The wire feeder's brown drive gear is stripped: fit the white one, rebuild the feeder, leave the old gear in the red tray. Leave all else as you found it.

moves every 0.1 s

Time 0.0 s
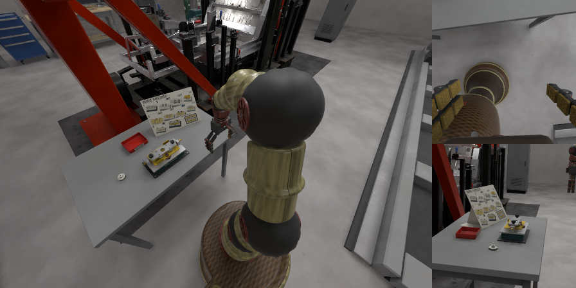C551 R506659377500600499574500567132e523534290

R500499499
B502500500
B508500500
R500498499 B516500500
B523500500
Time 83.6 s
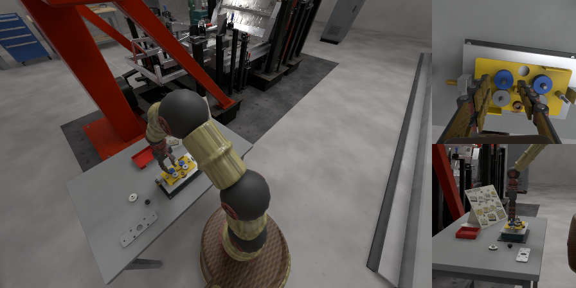C551 R431698363501600500556500583046e485554312

R501512500
R501514500
R501513500500499501500
R502511500
R502507499
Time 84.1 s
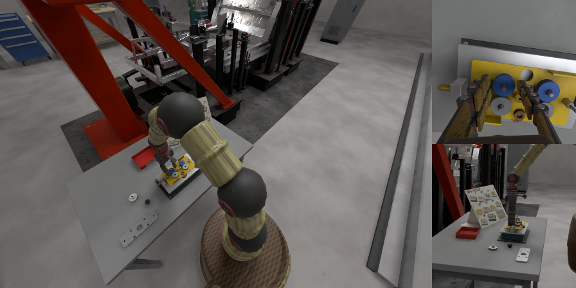C551 R431706363500600499556500583046e482558315

R502504499500500500484
R501501500
hold
hold
hold
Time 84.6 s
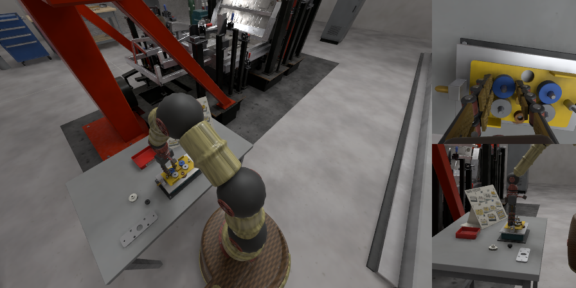C551 R431707363501600499556500583038e481559315

hold
hold
R501498499500500500492
R501497500
R501492500
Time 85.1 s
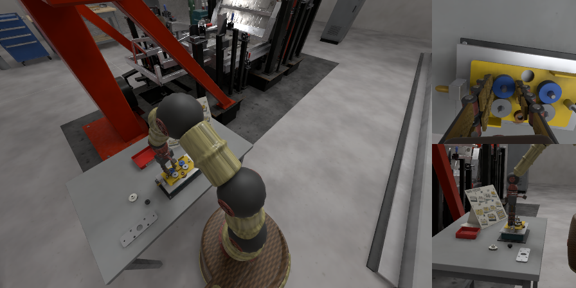C551 R431706363501600499556500583037e481559315

R502486500
R502478500
R501473499
R494472499500501500500
R484477497500503500500
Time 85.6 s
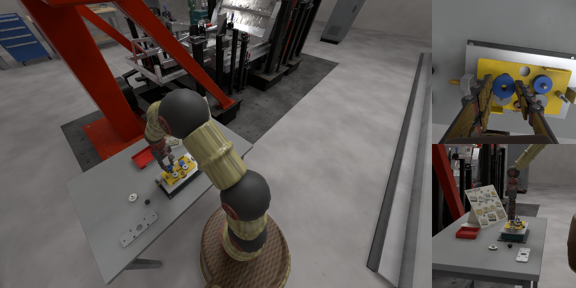C551 R429695363500600500556500583037e485554312

R466486494500506500500
R450495491500509500500
R441505490500511500500
R439514490500511501500
R443523490500512502500
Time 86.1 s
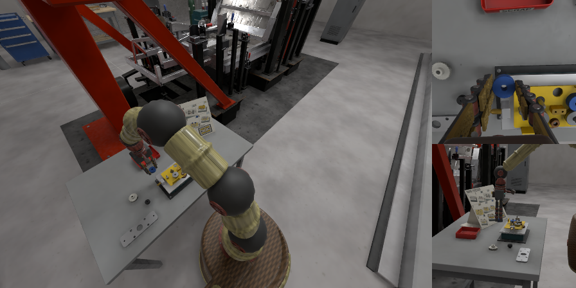C551 R402697358502600500570499572037e472561312

R449532490500512502500
R459542492500511502500
R470548494500509502500
R484547496500507502500
R495539499
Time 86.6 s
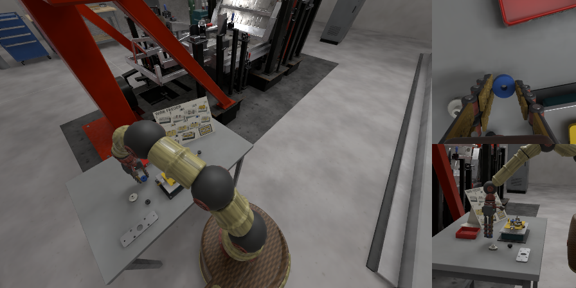C551 R386720355501600499581499559037e455579315

R501526500
R502516500
R502506500
R502502500
hold
hold
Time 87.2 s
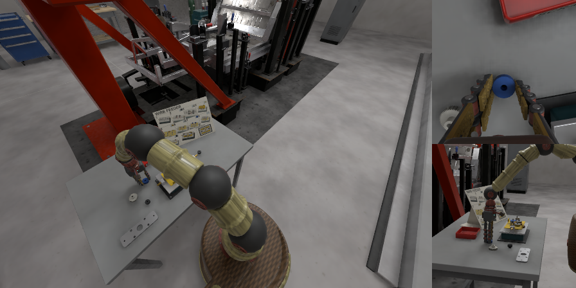C551 R385726355500600499581500559037e452584317

R501499500500500500514
R501499500500500500512
hold
R502499500
hold
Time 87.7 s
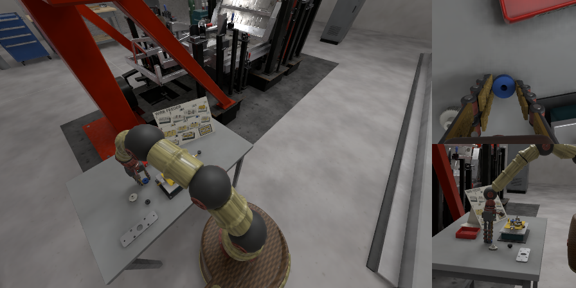C551 R385726355500600499581500559041e452584317

hold
hold
hold
R501492500
R501483500
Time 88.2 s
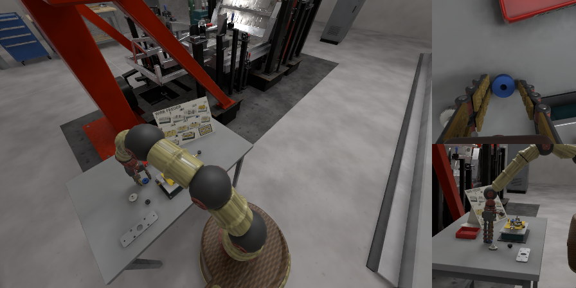C551 R385725355500600499581500559049e452584316

R504469501500501500500
R509455502500502500503
R519447507500504500503
R533447512500506500503
R547456517500508500503
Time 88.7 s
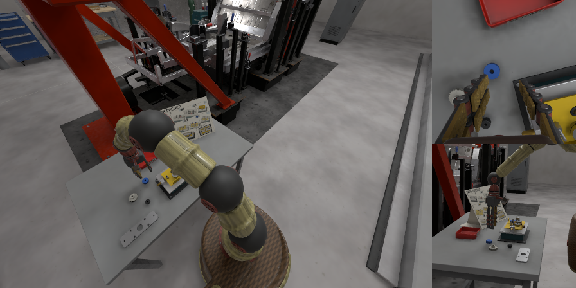C551 R395702359500600500584500554052e463569314

R555466520499509499494
R560476522499510499500
R562484523500510499500
R563490523500509499505
R564495522500509499500
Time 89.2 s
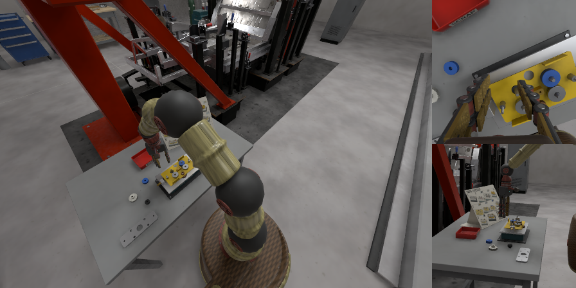C551 R424693370499600499592501539046e481556314

R560500521500509499500
R552504518500509498500
R539507514500507498500
R524510509500504499500
R512509504
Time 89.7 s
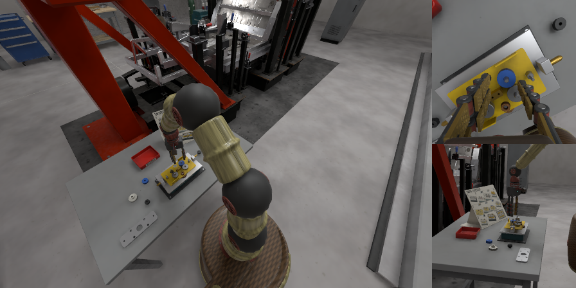C551 R443697377499600499596501528047e491554318

R505504501
R502500500501500499500
hold
hold
hold
R501503499
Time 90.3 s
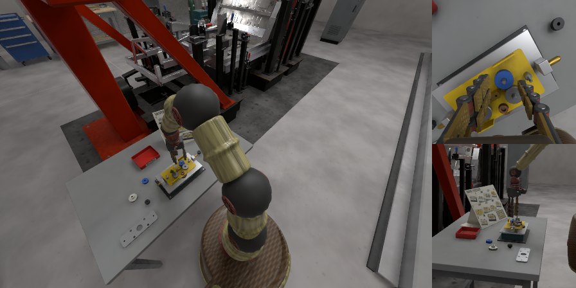C551 R444697378501600499596500528047e491555318

R502508499500501501500
R502512498
R502513499
R501512500
R501511500
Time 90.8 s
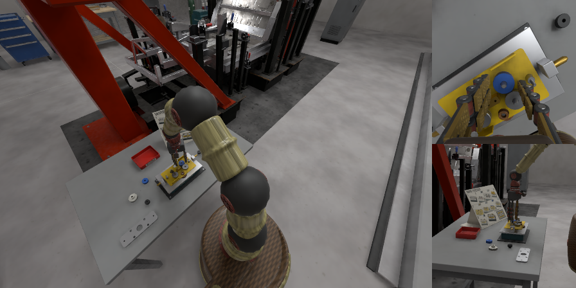C551 R444704377500600499596500527047e489558321

R501508500
R501505499501500500483
hold
Re495501506
hold
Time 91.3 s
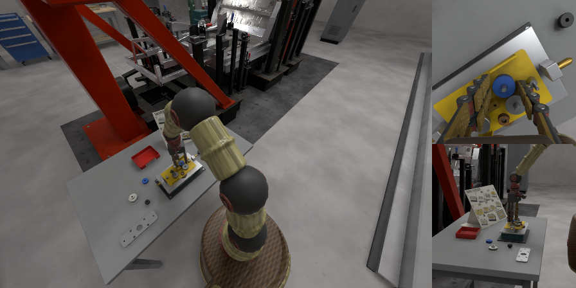C551 R444706377500600500596500527044e488559322

hold
hold
hold
R501499500500500500491
R501498500
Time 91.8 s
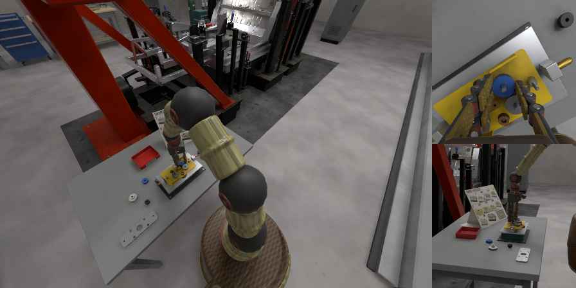C551 R444706377500600500596500527037e488559322

R501493500
R501486500
R501477499
R501472500
R502472507
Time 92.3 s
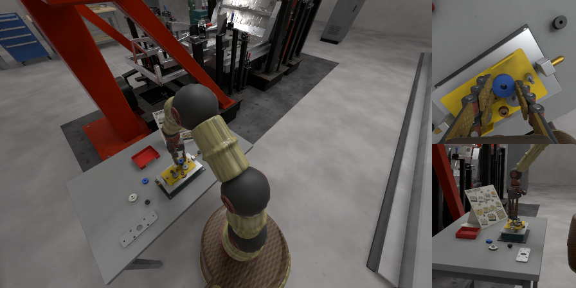C551 R444699377500600500596500527037e491555319

R504476517
R506486535499499500500
R509496550499498500500
R510506560500498500500
R510514562
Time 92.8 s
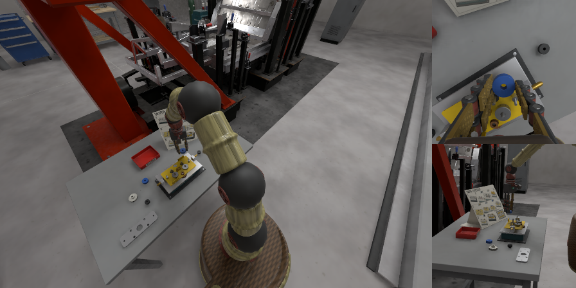C551 R447694396500600498596501529037e491559328

R510523558502498500500
R509532552
R508543541502498500500
R505549530
R503547516
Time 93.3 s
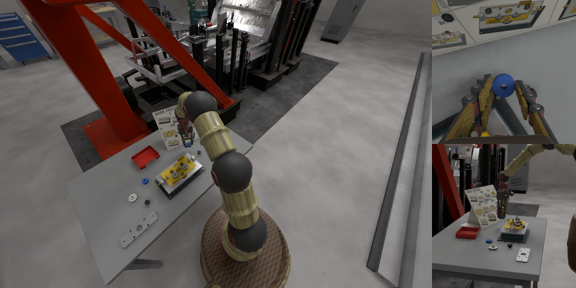C551 R450713420500600498595500532037e489578347

R501538506
R500526500
R500516498
R500506498
R500501498500499500500
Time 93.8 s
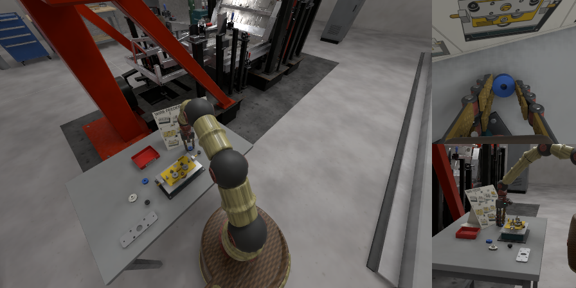C551 R451726423500600500595500532037e487586352

hold
hold
R500500498500500500515
R500500498500500500512
hold
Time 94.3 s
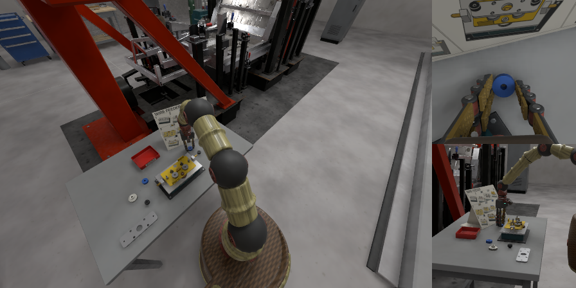C551 R451726423500600500595500532038e487587352

hold
R501498499
R501497499
R501496499
R500489499
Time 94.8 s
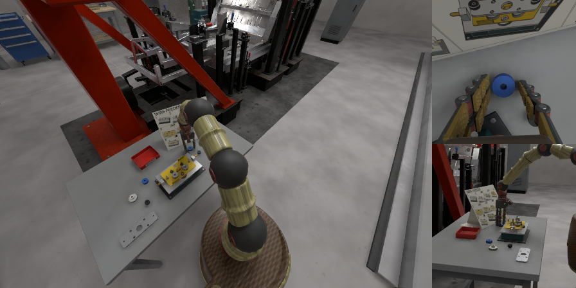C551 R451726422500600500595500532049e487587352

R500479499
R499465496
R499455490500500500503
R496450478500500500503
R493453464500499500503
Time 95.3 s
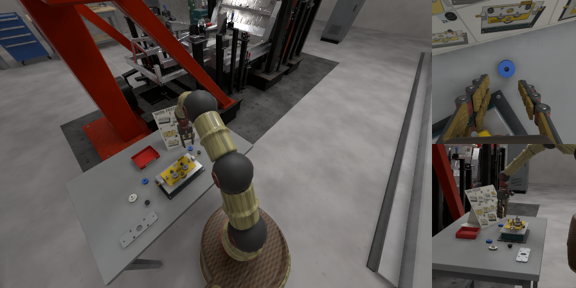C551 R450707416500600500595500533049e489575344

R490461453500499500503
R489469447499499500497
R489478443
R488484441499499499500
R488489439499498499500
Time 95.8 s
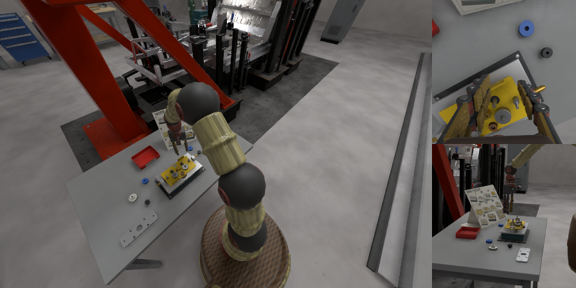C551 R444694390500600501594500534047e491558325

R488492438
R489496439
R490500442499499501500
R491504449
R493506459499499500500
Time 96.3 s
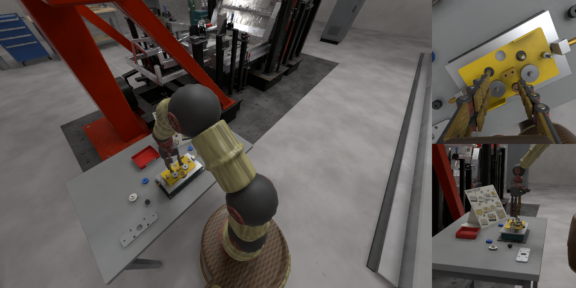C551 R439694364500600501593500536047e491550310

R495509473
R498510485
R500505495
hold
hold
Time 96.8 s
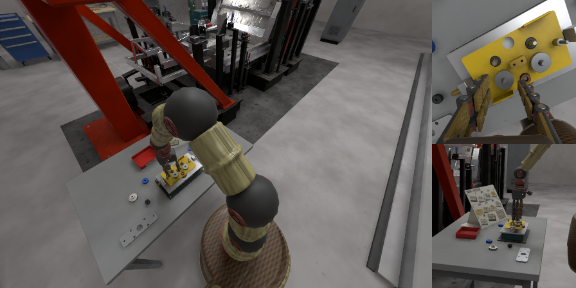C551 R438697356500600500593499537047e490550307

hold
R501499499
hold
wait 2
R501499499
hold
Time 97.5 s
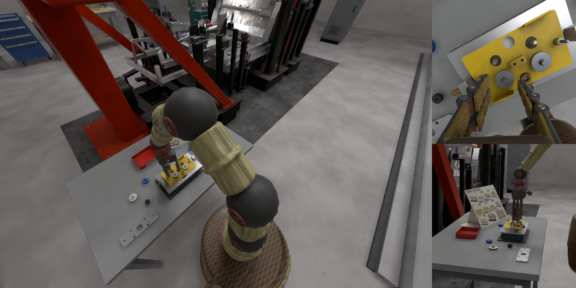C551 R438697356500600500593500537047e489551307

hold
hold
R502503501499499501500
R503507501
R503512501
R502513500
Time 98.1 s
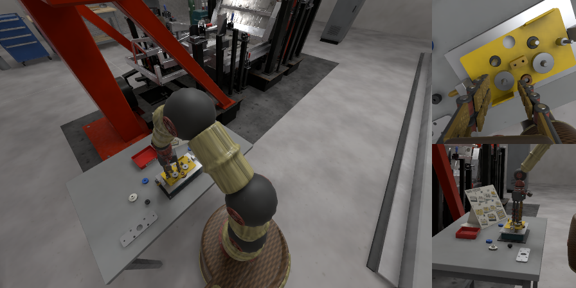C551 R438701356500600499593501538047e488552309

R501512500
R501510500
R502507500
R502504500500500500483
hold
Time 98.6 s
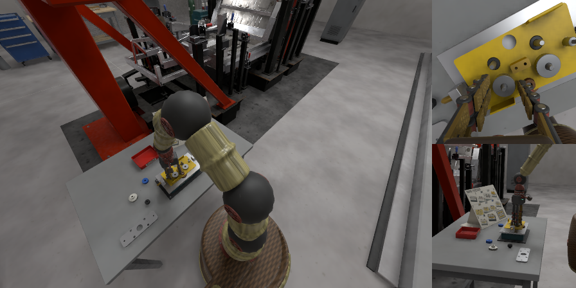C551 R438706356500600499593501538047e486555311

hold
hold
hold
hold
hold
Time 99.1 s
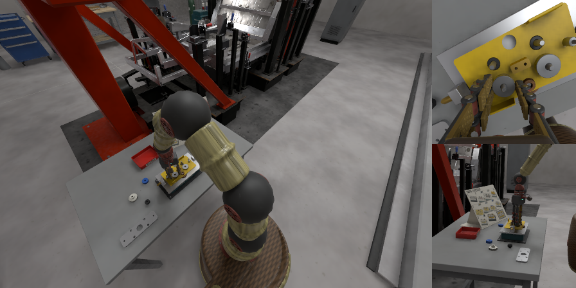C551 R438706356500600499593500538038e486555311

hold
hold
R501499500500500500490
R501498500
R501493500
R501486500
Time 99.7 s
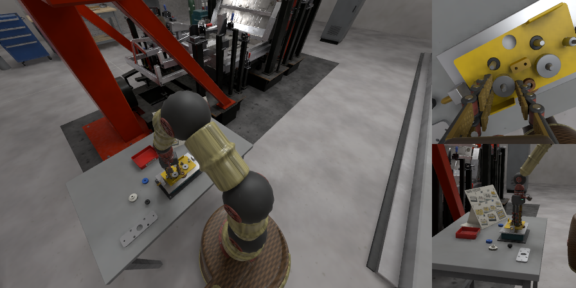C551 R438706356500600499593500538038e486555311

R502477500
R502472498
R500472492500499500500
R499476483500496500500
R496485466500492500500
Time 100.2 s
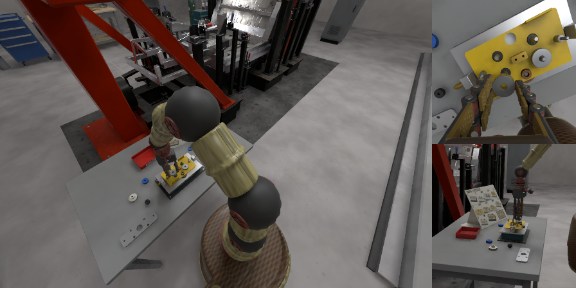C551 R437694353500600500592500540037e491548304

R493494450500487500500
R492504440500484500500
R492513438499483500500
R493524440498483500500
R493533446498484501500
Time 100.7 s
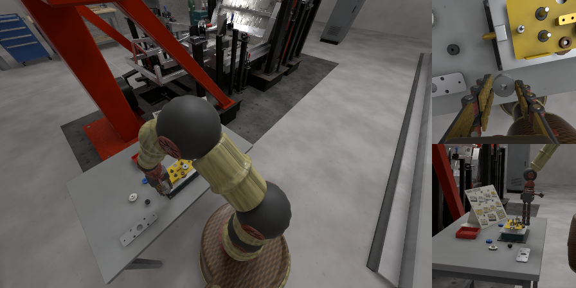C551 R433698325501600501578499562037e490547293

R495543457499484501500
R496549468499486501500
R499547481499490501500
R500539492499495501500
R501526498
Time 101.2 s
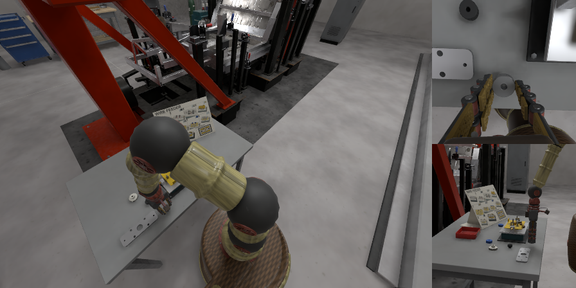C551 R432721311500600499564500577037e475558293

R502516500
R502507500
hold
hold
R501499500500500500514
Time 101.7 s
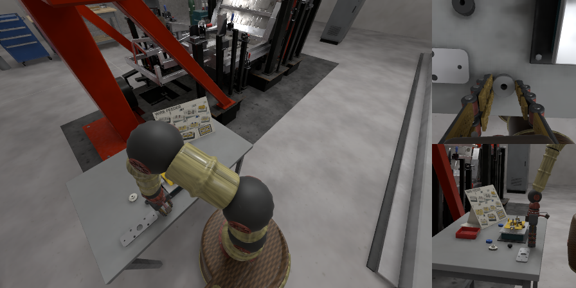C551 R431725311500600499564501577037e472561295

R501499500500500500512
hold
hold
hold
hold
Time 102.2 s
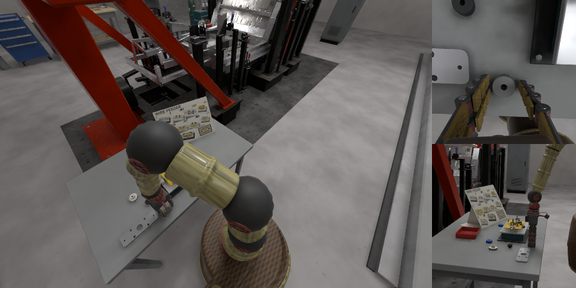C551 R432726311500600499564501577050e472561295

R502493500
R502484500
R502469503500499500497
R504455507500497500500
R508449518500494500500
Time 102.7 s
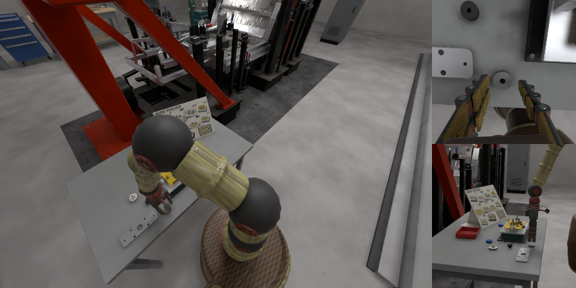C551 R432715312500600499562501578050e480554292

R513450533500491500507
R517458547500489499500
R519467555500488499500
R521477559501487499500
R523484561501487499500
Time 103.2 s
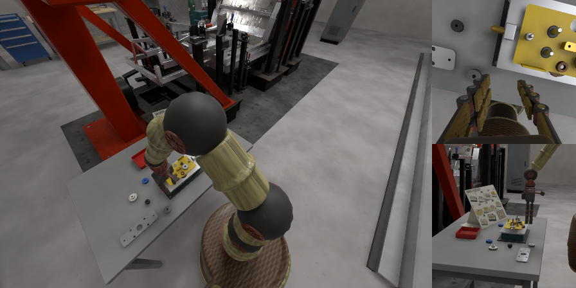C551 R439695335499600498546502589047e494546296

R524490562501487499500
R523495563501487499500
R522500559502487499500
R520504551502488499500
R515507537502490500500
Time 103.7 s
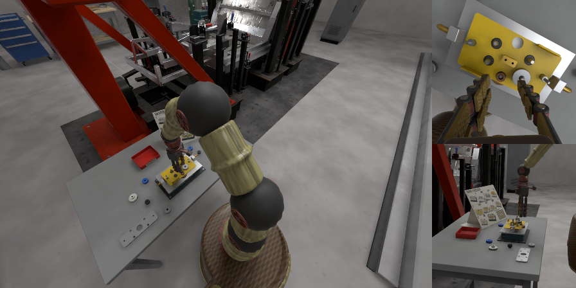C551 R449694364500600498525502597047e496549309

R509509523501494500500
R505508511501497500500
R502504504
hold
hold
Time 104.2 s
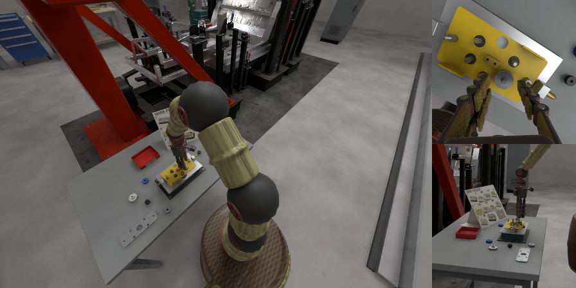C551 R452697370499600499519501598047e496551314

hold
R502503500501500499500
R502508500
R501512499
R501513499
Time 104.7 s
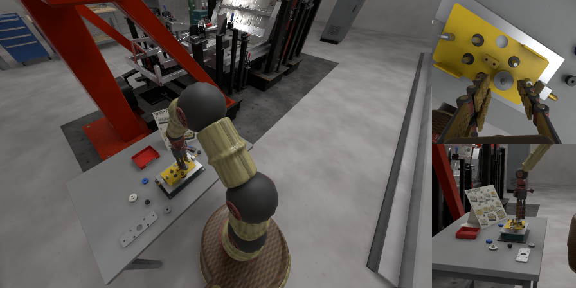C551 R452700370501600500519500598047e494553315

R501513499
R501511500
R501507500
R501503500500500500484
hold
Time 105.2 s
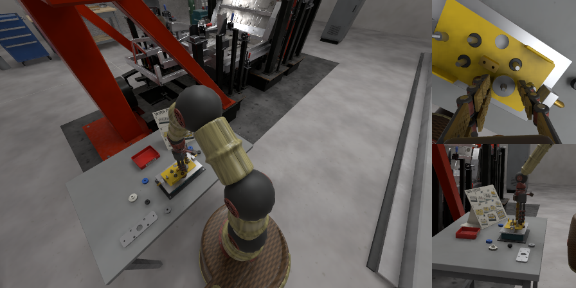C551 R452706370501600500519500598047e492555318

R501499499
hold
hold
R501499500
hold
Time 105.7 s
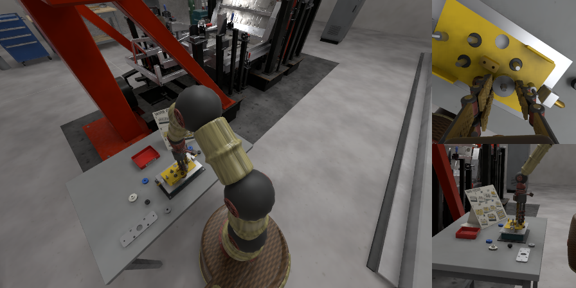C551 R452706370501600500519500598038e492555318

hold
R501498500500500500490
R501493500
R501486500
R501477499
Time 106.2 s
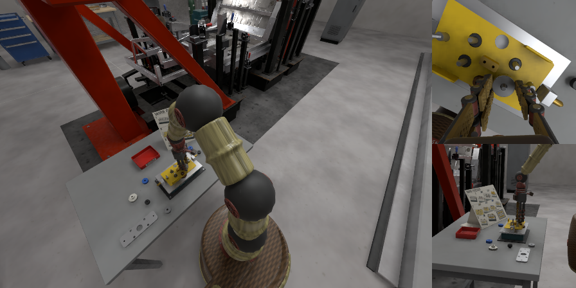C551 R452704370501600500519500598038e493554317

R503472499
R508472501500499500500
R518476502500497500500
R535485506500492500500
R550493509500488500500
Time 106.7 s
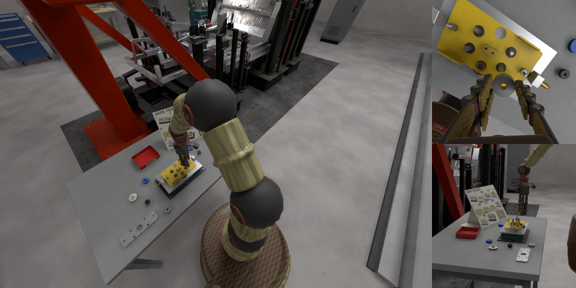C551 R456693371500600500516500599037e501548311

R561505510500485500500
R563513510500483499500
R560525509500483499500
R554533509500483498500
R544543507501484498500
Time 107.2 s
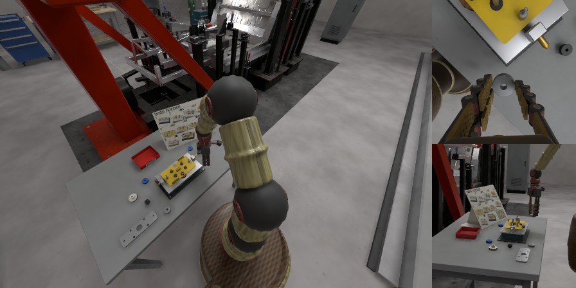C551 R488702377500600499485501599037e510550317

R533549504501486499500
R519546501501490499500
R508538500501494499500
R502527499
R500517498
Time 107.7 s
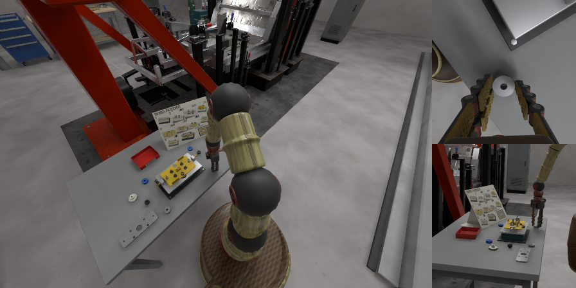C551 R497723378501600499470501595037e510562331

R500507498
hold
R500499499
hold
R500499499500500500515
R500499499500500500512
hold
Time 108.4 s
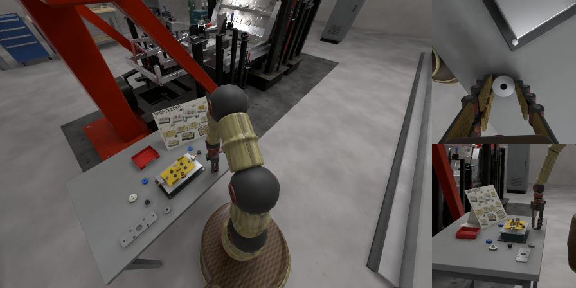C551 R497725378501600500470501595037e510563332

hold
hold
hold
hold
hold
R500497499
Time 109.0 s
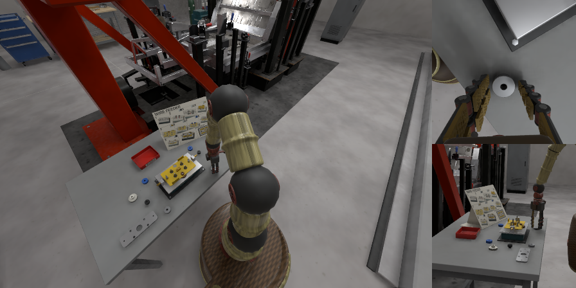C551 R497726378501600500470501595050e510563332

R500489499
R499477499501500501475
R495461498501498501500
R489450496500496500500
R474448493499492499500
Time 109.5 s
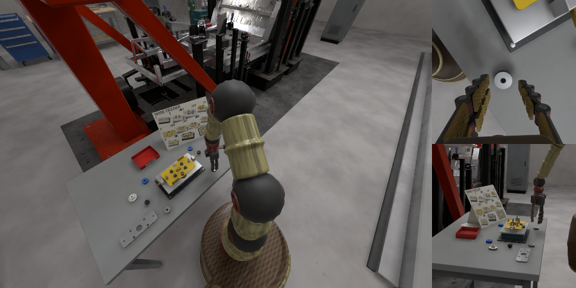C551 R495712378500600501467499595050e511554323

R459452491499488500500
R447462489499485500500
R441472488499484500500
R437481486499485500500
R436487486499485501500
